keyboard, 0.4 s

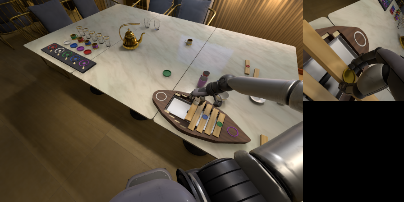R 244 542 368, 11 99 -7, -83 13 54, 28, tips 13 18 104, 18 59 105, 4 60 106, -8 34 55. Base. Head -15 55. Camera 675, 0 82 57, 100 0 0

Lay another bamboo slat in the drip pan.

> a4 f53 s1 i1 x15
